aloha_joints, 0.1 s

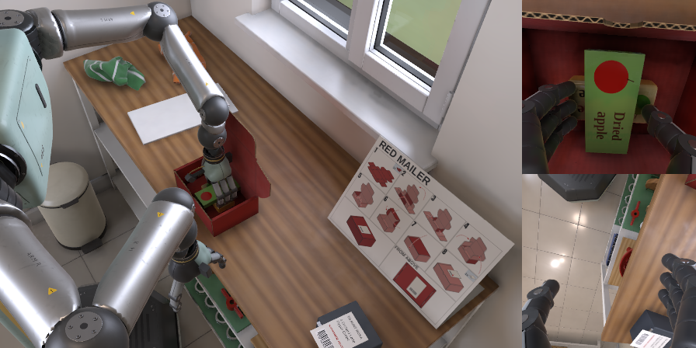R joints 102 61 -113 132 -72 -7 115, 396 -254 199, 6 6 -100, 71 70 9, 118, tips 0 -68 145, 23 67 147, 0 67 147, -23 67 147. L joints 81 25 -113 93 -64 -9 90, 488 121 47, -1 0 -100, -38 93 0, 75, tips 0 48 145, 23 -46 147, 0 -45 147, -23 -45 147. Torso joints 835. Base. Camera 437 -785 1176, 13 64 -76, 98 -20 0
[1.410, 0.433, -1.966, 1.618, -1.115, -0.164, 1.565, 0.60, 0.000, 0.048, 0.145, 0.023, -0.046, 0.147, 0.000, -0.045, 0.147, -0.023, -0.045, 0.147, 1.778, 1.057, -1.978, 2.311, -1.253, -0.114, 2.006, 0.94, 0.000, -0.068, 0.145, 0.023, 0.067, 0.147, 0.000, 0.067, 0.147, -0.023, 0.067, 0.147, 0.835, 0.000, 0.000, 0.000]

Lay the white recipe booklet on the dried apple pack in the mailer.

[1.446, 0.451, -1.942, 1.670, -1.157, -0.151, 1.597, 0.60, 0.000, 0.048, 0.145, 0.023, -0.046, 0.147, 0.000, -0.046, 0.147, -0.023, -0.047, 0.146, 1.777, 1.057, -1.978, 2.312, -1.253, -0.115, 2.007, 0.93, 0.000, -0.069, 0.145, 0.023, 0.067, 0.147, 0.000, 0.067, 0.147, -0.023, 0.067, 0.146, 0.835, 0.000, 0.000, 0.000]
